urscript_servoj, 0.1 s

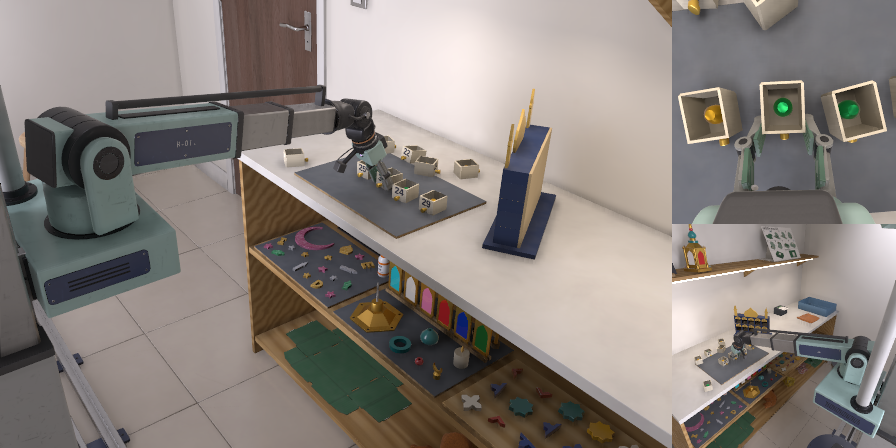R joints -12 80 128 130 -8 -56 18, 839 136 30, 42 -3 -91, -6 -100 0, 45. Torso joints 692. Base. Camera -218 -1088 801, 52 70 -49, 81 -59 1
servoj([-0.2021, 1.3945, 0.128, 0.130, -0.1338, -0.9739, 0.3187])
rq_move(134)
set_torso([0.692])
set_base([0.000, 0.000, 0.0000])

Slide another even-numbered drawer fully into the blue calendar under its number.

servoj([-0.2021, 1.4041, 0.128, 0.130, -0.1329, -0.9833, 0.3171])
rq_move(149)
